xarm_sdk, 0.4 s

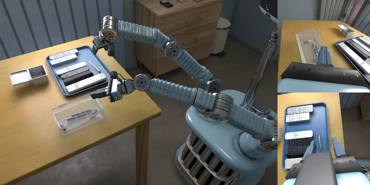R 548 -562 873, 6 -57 -82, -99 -10 0, 57. L 705 -274 852, 80 -49 -34, -52 -85 0, 0. Camera 917 451 1540, -38 -63 -68, -86 51 0
right.set_servo_cartesian([547.9, -562.1, 872.8, -179.9, -35.2, -84.2])
right.set_gripper_position(512)
left.set_servo_cartesian([705.4, -274.0, 852.3, 179.5, -70.4, -31.2])
left.set_gripper_position(0)

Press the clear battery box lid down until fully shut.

right.set_servo_cartesian([547.8, -562.0, 872.7, -179.8, -35.2, -84.2])
left.set_servo_cartesian([705.7, -285.5, 826.3, 179.7, -70.4, -31.4])
